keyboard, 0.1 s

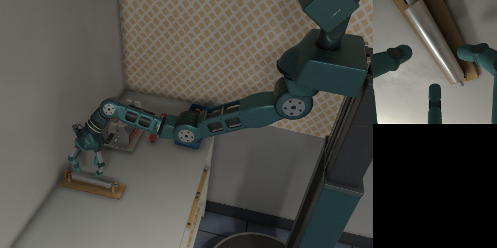R -293 936 905, -5 98 -20, 96 10 26, 64, tips 0 -40 152, 35 20 152, -35 20 153. Base. Camera 1025, 3 62 78, 100 -5 0

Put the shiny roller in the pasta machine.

> a1 f8 s2
